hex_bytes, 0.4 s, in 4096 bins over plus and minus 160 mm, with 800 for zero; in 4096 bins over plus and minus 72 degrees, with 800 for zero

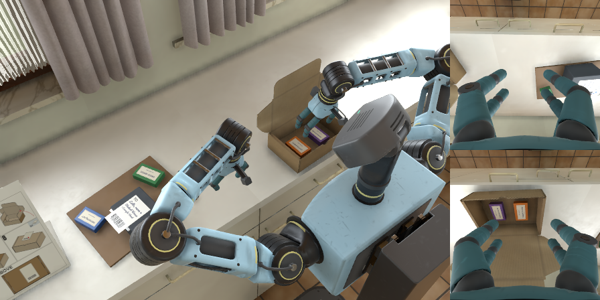R 230 919 890, -15 97 21, -82 0 -58, 81, tips 19 -49 131, 19 48 131, -19 48 131, -19 -48 131. L -49 918 695, -15 97 21, -82 0 -58, 56, tips 19 36 131, 19 -36 131, -19 -36 131, -19 36 131. Base. Camera 1119, -4 76 65, 100 5 0

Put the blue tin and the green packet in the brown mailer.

80080B7FE80080080047380080080080080080080080080080080080080180B8018038007FF7EE800800800800800800800800800800800800802DCC800
